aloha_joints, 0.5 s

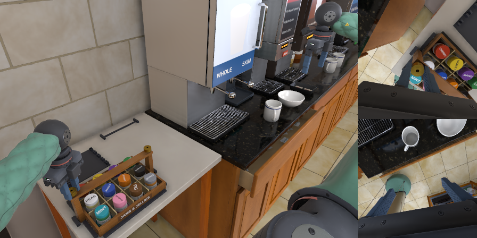R joints 149 89 -122 122 -74 112 -143, 508 -538 329, 0 0 -100, 0 -100 0, 110. L joints 108 78 -107 118 93 -88 -103, 631 472 131, 0 0 -100, 60 -80 0, 28. Torso joints 682. Base. Camera 6 503 717, 70 -48 -53, -58 -82 -2
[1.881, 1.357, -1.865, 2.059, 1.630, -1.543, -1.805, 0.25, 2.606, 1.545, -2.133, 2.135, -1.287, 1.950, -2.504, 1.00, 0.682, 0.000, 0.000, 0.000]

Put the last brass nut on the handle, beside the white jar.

[1.890, 1.354, -1.871, 2.056, 1.635, -1.548, -2.824, 0.01, 2.606, 1.543, -2.133, 2.133, -1.285, 1.950, -2.504, 1.00, 0.681, 0.000, 0.000, -0.001]
